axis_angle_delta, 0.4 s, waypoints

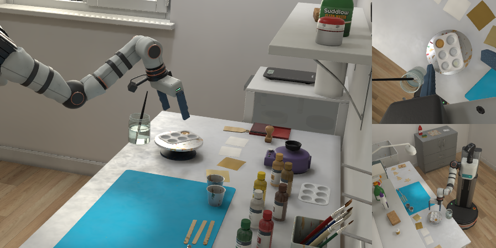R 588 -210 154, 35 5 -93, 13 -99 0, 96. Camera -190 -1655 694, 48 81 -34, 87 -49 5

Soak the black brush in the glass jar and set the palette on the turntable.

done
